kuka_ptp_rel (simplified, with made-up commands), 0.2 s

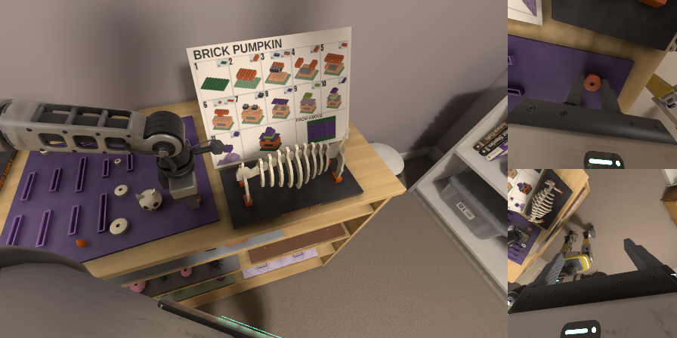R joints 168 40 -127 86 -37 115 -141, 316 -250 553, 0 0 -100, 0 -100 0, 110. L joints 64 63 -93 122 -115 74 7, 328 239 32, 0 0 -100, -83 -55 0, 30. Torso joints 480. Base. Head 17 53. Camera 111 21 505, 58 17 -80, 29 -96 0

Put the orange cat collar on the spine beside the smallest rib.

R: PTP_REL {A1 -0.05, A2 -0.02, A3 -0.01, A4 -0.04, A5 -0.02, A6 -0.01, A7 -0.04}
L: PTP_REL {A1 3.49, A2 0.56, A3 2.84, A4 2.74, A5 4.54, A6 4.57, A7 0.45}
L: GRIP(0.0)
